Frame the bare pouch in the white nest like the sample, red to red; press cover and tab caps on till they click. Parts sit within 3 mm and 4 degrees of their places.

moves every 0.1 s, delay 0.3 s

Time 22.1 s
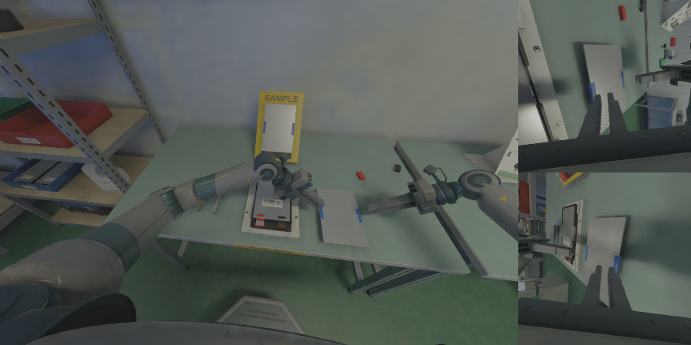C548 R597639328424564510563577492013e656595237 L555640333576565490564424492014e424621323

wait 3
R498498499 L497498500
hold
L498499499
hold
hold
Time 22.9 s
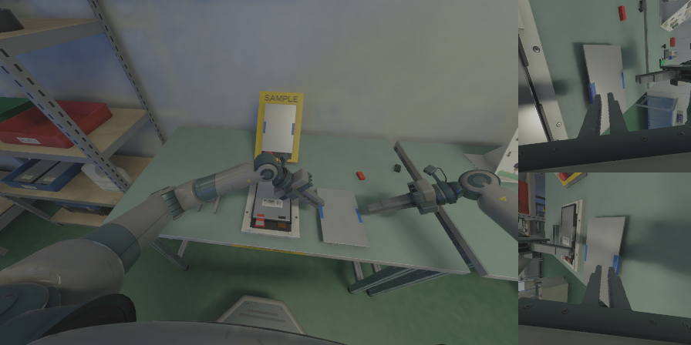C548 R597639328424564509564577492013e656595237 L555640334576565491564424492014e424621323

R498504499 L500504499
R497511499 L501510499
R496521499 L502520498
R495527499501500500500 L503526498500500499500
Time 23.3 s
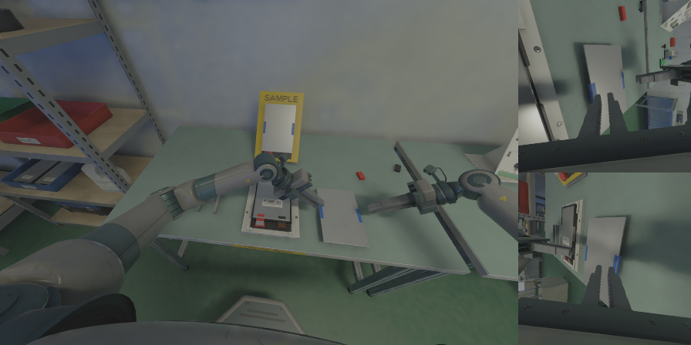C548 R597639328424564510564577492013e656595237 L554640334576565491564424492014e424621323

R495525499 L503526498
R495519499 L502519498
R497510499 L501510498
hold
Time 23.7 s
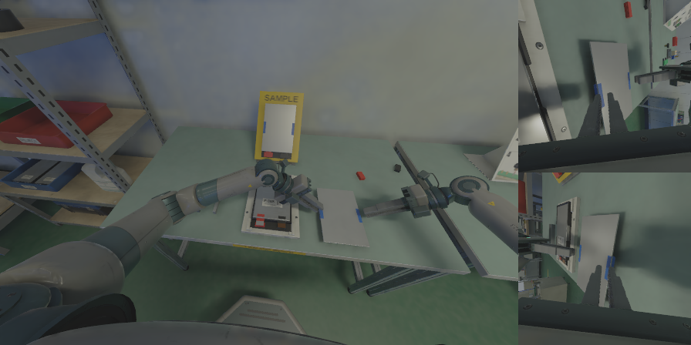C548 R596647328424564510564577492013e655598237 L555647333576564491564424492014e424624320

hold
hold
R498498500 L501499499
R496498500 L503499499
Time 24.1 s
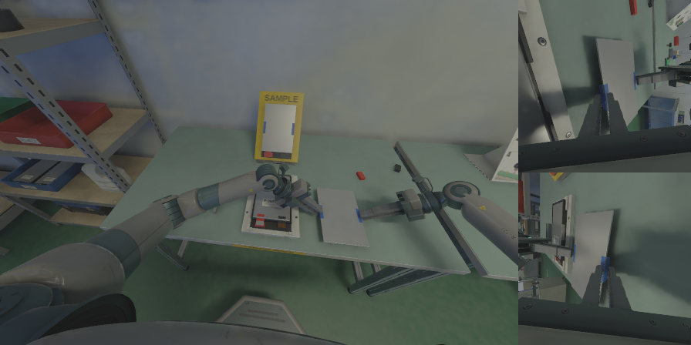C548 R595651328424564510564577492013e654600237 L556651333576564491564423492014e425626318

R493498500 L506498499
R492498500 L507498499
R492496501 L507495499
R492491501 L505491498
R491482500 L505481498e506491509
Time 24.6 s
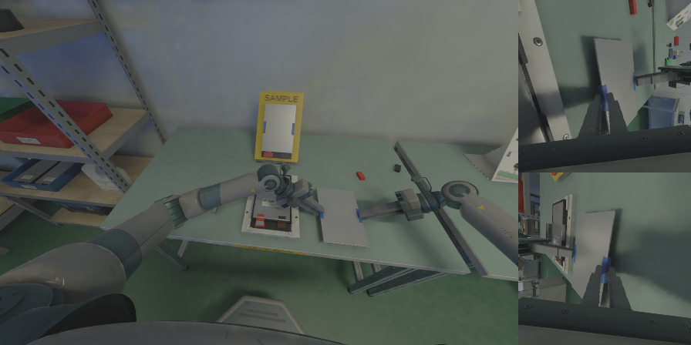C548 R594651329424564510564577492013e654601237 L558651333576564491564423492014e426627318

R488473500500499501500 L502473498
R476472504 L489471502500501498500
R460476510 L473475508
R445486515 L458485513
